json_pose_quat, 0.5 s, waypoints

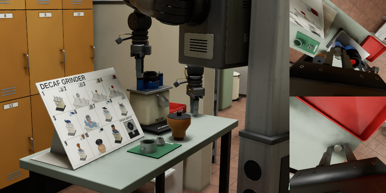R 522 -316 22, 0 0 -100, 88 -47 0, 39. L 512 21 238, 0 0 -100, 59 -81 0, 24. Base. Camera -814 1095 510, 75 -62 -21, -64 -77 0
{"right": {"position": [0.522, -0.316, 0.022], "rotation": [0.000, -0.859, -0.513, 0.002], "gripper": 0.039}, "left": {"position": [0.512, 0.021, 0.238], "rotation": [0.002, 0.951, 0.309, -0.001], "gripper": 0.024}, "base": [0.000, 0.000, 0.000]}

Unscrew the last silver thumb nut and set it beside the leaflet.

{"right": {"position": [0.518, -0.300, 0.087], "rotation": [0.000, -0.820, -0.573, 0.001], "gripper": 0.073}, "left": {"position": [0.513, 0.020, 0.238], "rotation": [0.002, 0.599, 0.801, 0.001], "gripper": 0.015}}
